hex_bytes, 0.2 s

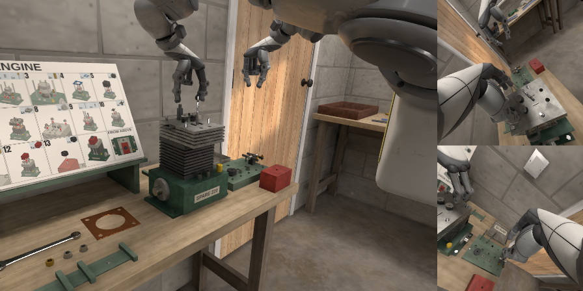R 117 70 929, 0 100 0, -73 0 69, 11, tips 15 31 134, 17 70 135, 7 47 80, -11 44 71. L -74 109 807, 0 100 0, -64 0 -77, 66, tips 12 -10 134, 26 -91 135, 7 -92 135, -11 -43 72. Base. Camera 422, 2 29 96, 100 -6 0

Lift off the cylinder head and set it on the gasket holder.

800800800800800800E5F8008008008008008008008008008008008008168088DB7F98038025E0800800800800800800800800800800800800800800800
